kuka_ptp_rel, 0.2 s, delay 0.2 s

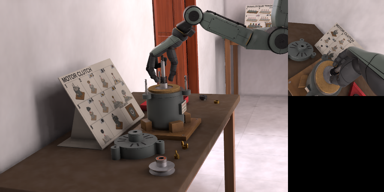R joints -38 4 112 -2 -79 4, 474 327 215, 0 0 -100, 83 56 0, 34, tips 19 29 149, 31 83 150, 8 83 150, -13 49 77. Torso joints 758. Camera -480 1599 539, 62 -75 -24, -78 -63 -7

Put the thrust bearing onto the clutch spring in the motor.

PTP_REL {A1 -0.01, A2 0.30, A3 0.78, A4 0.00, A5 -1.07, A6 -0.04}
GRIP(33.8)
